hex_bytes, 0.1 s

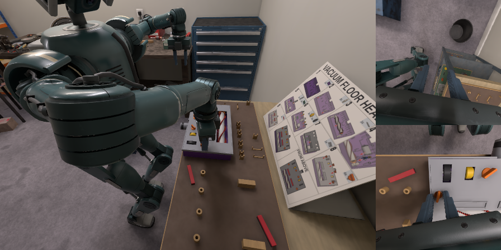R 39 435 391, 0 100 0, -8 0 100, 22. L -50 342 889, 0 100 1, 99 0 -14, 40. Base. Camera 507, -3 66 75, 100 4 0

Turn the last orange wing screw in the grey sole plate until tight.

7FE80580181480C51EBEF800800800800800800A33800800800
